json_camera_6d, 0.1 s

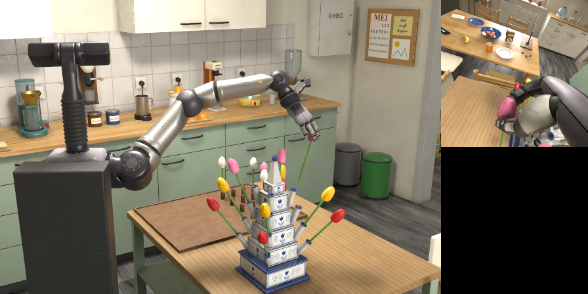R 291 -38 1594, 42 78 47, 24 41 -88, 25, tips 13 18 105, 20 55 105, 6 56 105, -9 35 50. Base. Camera 833, -1 -96 -28
{"arm": {"position": [0.291, -0.038, 1.594], "rotation": [0.878, -0.479, 0.014, 0.238, 0.409, -0.881], "gripper": 0.025, "thumb": [0.013, 0.018, 0.105], "index": [0.020, 0.055, 0.105], "middle": [0.006, 0.056, 0.105], "ring": [-0.009, 0.035, 0.050]}, "base": [0.000, 0.000, 0.000]}

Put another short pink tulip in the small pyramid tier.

{"arm": {"position": [0.300, -0.010, 1.514], "rotation": [0.914, -0.403, -0.051, 0.128, 0.404, -0.906], "gripper": 0.010, "thumb": [0.013, 0.025, 0.104], "index": [0.019, 0.052, 0.105], "middle": [0.006, 0.053, 0.104], "ring": [-0.009, 0.035, 0.050]}, "base": [0.000, 0.000, 0.000]}
